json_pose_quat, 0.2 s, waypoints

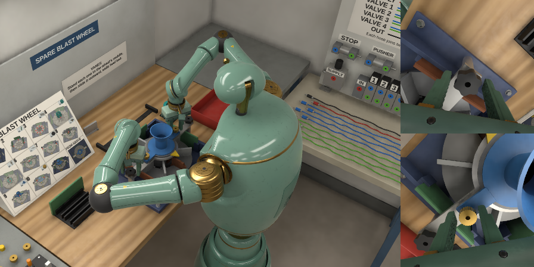R 382 -130 118, 0 0 -100, 53 85 0, 35. L 415 150 108, 0 0 -100, 94 33 0, 50. Base. Camera -313 1114 1438, 31 -66 -69, -88 -47 5
{"right": {"position": [0.382, -0.130, 0.118], "rotation": [0.002, 0.277, 0.961, 0.002], "gripper": 0.035}, "left": {"position": [0.415, 0.150, 0.108], "rotation": [0.003, -0.578, -0.816, 0.001], "gripper": 0.050}, "base": [0.000, 0.000, 0.000]}

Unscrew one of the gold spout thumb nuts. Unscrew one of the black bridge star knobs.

{"right": {"rotation": [0.002, 0.271, 0.963, 0.002]}, "left": {"position": [0.415, 0.151, 0.108], "rotation": [0.003, -0.573, -0.820, -0.001]}}
